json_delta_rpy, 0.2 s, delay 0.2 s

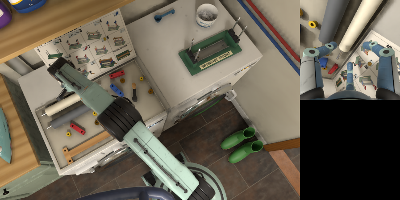R 614 190 100, 8 0 -100, 100 0 8, 73, tips 0 -45 147, 39 22 147, -38 22 147. Base. Camera 123 82 1125, 25 -15 -96, -51 -86 0

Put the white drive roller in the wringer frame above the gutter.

{"arm": {"grip": 0.52}, "base": {"forward": 0.9, "left": 23.1, "turn_left": 0.0}}
